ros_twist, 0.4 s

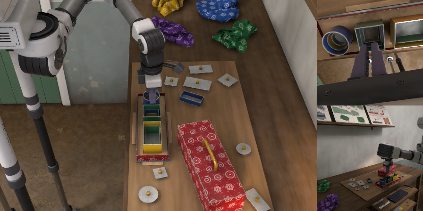R 558 34 130, 1 0 -100, 10 -100 0, 7. Base. Camera 553 -949 1037, 2 72 -69, 100 -2 0

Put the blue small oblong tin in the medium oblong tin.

twist: {linear: {x: 0.114, y: 0.088, z: 0.077}, angular: {x: 0.00, y: 0.00, z: 0.76}}
gripper: {position: 0.047}
cmd_vel: {linear: {x: 0.000, y: 0.000}, angular: {z: 0.000}}
